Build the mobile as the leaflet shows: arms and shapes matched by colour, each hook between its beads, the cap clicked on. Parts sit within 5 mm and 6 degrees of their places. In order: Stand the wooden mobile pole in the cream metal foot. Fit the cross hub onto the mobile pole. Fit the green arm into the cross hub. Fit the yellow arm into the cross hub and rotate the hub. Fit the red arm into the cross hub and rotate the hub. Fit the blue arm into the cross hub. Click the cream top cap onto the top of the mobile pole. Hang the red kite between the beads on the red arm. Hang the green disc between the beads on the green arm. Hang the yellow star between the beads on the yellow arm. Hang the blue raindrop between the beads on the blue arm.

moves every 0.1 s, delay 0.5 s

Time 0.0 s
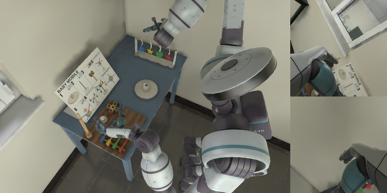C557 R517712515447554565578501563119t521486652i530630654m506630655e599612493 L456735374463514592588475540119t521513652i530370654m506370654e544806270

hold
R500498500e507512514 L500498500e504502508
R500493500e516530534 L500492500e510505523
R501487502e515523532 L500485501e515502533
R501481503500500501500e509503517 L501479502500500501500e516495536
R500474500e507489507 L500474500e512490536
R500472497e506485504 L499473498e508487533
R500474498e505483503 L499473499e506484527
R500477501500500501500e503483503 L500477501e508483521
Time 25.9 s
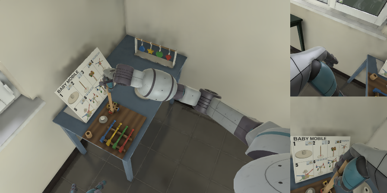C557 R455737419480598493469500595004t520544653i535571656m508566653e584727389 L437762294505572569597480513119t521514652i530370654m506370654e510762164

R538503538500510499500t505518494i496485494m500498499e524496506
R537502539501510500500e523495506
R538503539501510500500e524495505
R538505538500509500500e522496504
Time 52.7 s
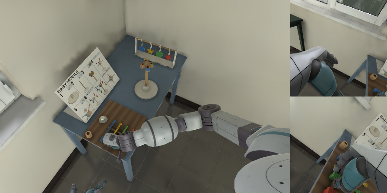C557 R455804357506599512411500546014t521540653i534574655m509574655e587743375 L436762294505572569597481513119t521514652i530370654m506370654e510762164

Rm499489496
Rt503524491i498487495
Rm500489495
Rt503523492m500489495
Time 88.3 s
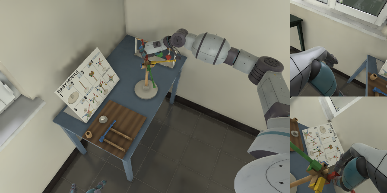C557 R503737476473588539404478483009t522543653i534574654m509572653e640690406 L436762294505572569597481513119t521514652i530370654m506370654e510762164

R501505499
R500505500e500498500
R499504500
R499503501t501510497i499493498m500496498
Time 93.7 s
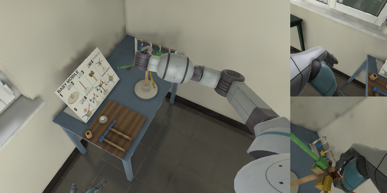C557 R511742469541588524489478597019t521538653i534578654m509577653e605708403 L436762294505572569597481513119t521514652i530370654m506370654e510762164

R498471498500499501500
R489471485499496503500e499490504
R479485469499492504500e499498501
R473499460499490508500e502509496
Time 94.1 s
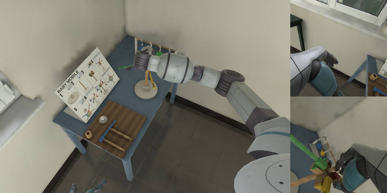C557 R511742469541588524489478597021t521537653i534579654m509579654e605708403 L436762294505572569597481513119t521514652i530370654m506370654e510762164

R472511458499489511500e507517493
R474518461500489513500e513519492
R477520465500489515500
R480519468501489516500
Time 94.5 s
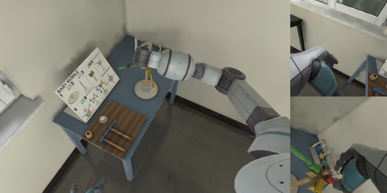C557 R507732463536590526484478596023t522536653i534580654m509580654e605706404 L437762294505572569597481513119t521514652i530370654m506370654e510762164

R481519469501489517500
R481521469501489517500
R481521470502490517500e521517489
R480523469502490516500
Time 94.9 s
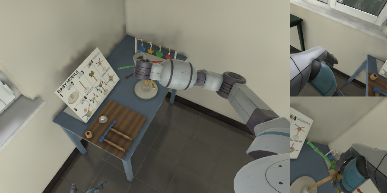C557 R495738446515594530473474593023t522536653i534580654m509580654e609713401 L436762294505572569597480513119t521514652i530370654m506370654e510762164

R478525467501489515500
R474528463502487510500
R472529462503486504500e495515489
R470528462503486496500e484509494
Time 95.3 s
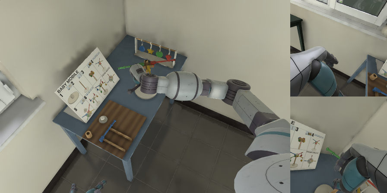C557 R485746433487594533466465587023t522536653i534580654m509580654e617721396 L436762294505572569597480513119t521514652i530370654m506370654e510762164

R470527463502486491500e475506497
R471526464501487487500e469504498
R472524466499488486500e465501498
R472522466498489485500e461499498
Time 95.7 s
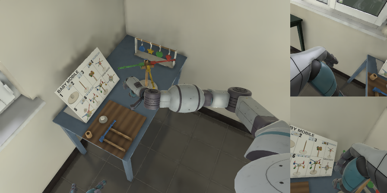C557 R474757418469590531456457579023t522536653i534580654m509580654e619729390 L437762294505572569597481513119t521514652i530370654m506370654e510762164

R473524466497490484500e458499496
R471525465495490485500e455500493
R469524464494490486500e454500490
R469527462494490488500e456502486
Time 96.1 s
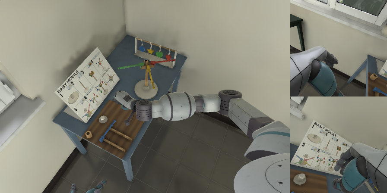C557 R462768402479594528435465568023t522536653i534580654m509580654e606731389 L436762294505572569597481513119t521514652i530370654m506370654e510762164

R470528462494491490500e460504484
R473527466494492493500e467505483
R477526470495492496500e475506484
R484521480497494499500e485506488
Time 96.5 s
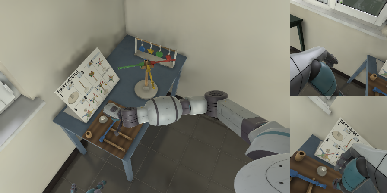C557 R450779387497598521420485558023t522536653i534580654m509580654e587731386 L436762294505572569597481513119t521514652i530370654m506370654e510762164

R492518488498497500500e493506492
R497510495
R499503499
hold
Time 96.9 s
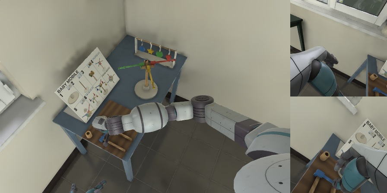C557 R439791372507599514412499548023t522536653i534580654m509580654e572733379 L436762294505572569597481513119t521514652i530370654m506370654e510762164

hold
R496511499500502500500
R492522499500503501500
R493525498500503500500
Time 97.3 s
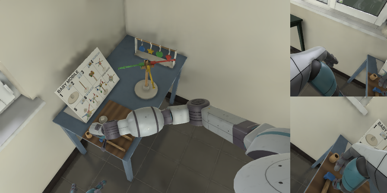C557 R436795369507599513411500546023t522536653i534580654m509580654e570734377 L436762294505572569597481513119t521514652i530370654m506370654e510762164

R497519501
R499510500500500501500
hold
hold
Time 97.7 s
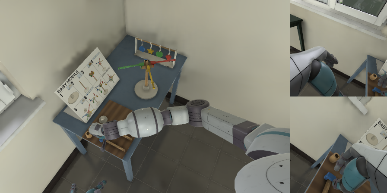C557 R435800368506599512412500548023t522536653i534580654m509580654e568736374 L437762294505572569597481513119t521514652i530370654m506370654e510762164

hold
Rt500502500i500499500m500499500
Rt500505500i500496500m500495500
hold
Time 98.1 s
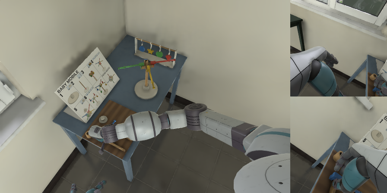C557 R434805368506599512413500549023t521537653i534580654m509580654e567738372 L436762294505572569597481513119t521514652i530370654m506370654e510762164

Rt500506500i500496500m500495500
Rt500505500i500496500m500496500
Rt501507498i499498499m499497499
Rt502518494i499493498m499493497
Rt503527490i498490496m499489495
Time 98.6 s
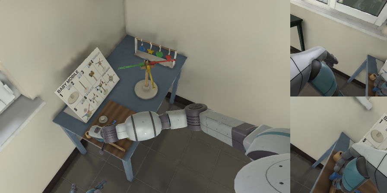C557 R434805368506599512413500549017t521539654i534577654m509576654e567738372 L437762294505572569597481513119t521514652i530370654m506370654e510762164

Rt502523492m499490496
Rm499490495
Rt502521493
hold
